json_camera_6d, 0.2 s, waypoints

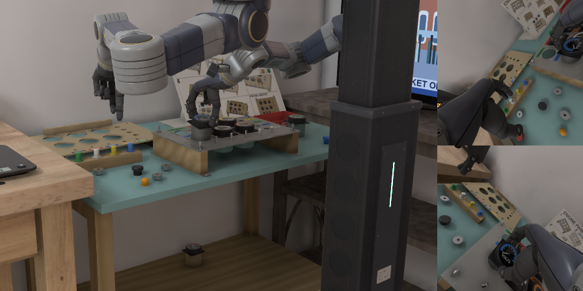R -41 -74 1623, -12 91 40, -74 -35 57, 49, tips 15 15 124, 24 80 126, 6 80 125, -10 43 56, -22 42 50. L -242 -83 1483, -1 96 27, 24 27 -93, 63, tips 15 -8 125, 23 -85 125, 6 -86 125, -10 -40 66, -21 -39 59. Base. Camera 500, 1 -96 -27
{"right": {"position": [-0.041, -0.074, 1.623], "rotation": [-0.661, 0.227, -0.715, -0.740, -0.353, 0.572], "gripper": 0.049, "thumb": [0.015, 0.015, 0.124], "index": [0.024, 0.080, 0.126], "middle": [0.006, 0.080, 0.125], "ring": [-0.010, 0.043, 0.056], "little": [-0.022, 0.042, 0.050]}, "left": {"position": [-0.242, -0.083, 1.483], "rotation": [0.971, -0.059, 0.232, 0.239, 0.266, -0.934], "gripper": 0.063, "thumb": [0.015, -0.008, 0.125], "index": [0.023, -0.085, 0.125], "middle": [0.006, -0.086, 0.125], "ring": [-0.010, -0.040, 0.066], "little": [-0.021, -0.039, 0.059]}, "base": [0.000, 0.000, 0.000]}

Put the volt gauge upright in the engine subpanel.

{"right": {"position": [-0.042, -0.071, 1.625], "rotation": [-0.661, 0.219, -0.718, -0.744, -0.317, 0.588], "gripper": 0.034, "thumb": [0.016, 0.030, 0.122], "index": [0.023, 0.073, 0.125], "middle": [0.006, 0.072, 0.124], "ring": [-0.010, 0.043, 0.056], "little": [-0.022, 0.042, 0.050]}, "left": {"position": [-0.242, -0.083, 1.484], "rotation": [0.971, -0.058, 0.231, 0.238, 0.265, -0.934], "gripper": 0.062, "thumb": [0.015, -0.008, 0.125], "index": [0.023, -0.085, 0.125], "middle": [0.006, -0.086, 0.125], "ring": [-0.010, -0.040, 0.066], "little": [-0.021, -0.039, 0.059]}, "base": [0.000, 0.000, 0.000]}
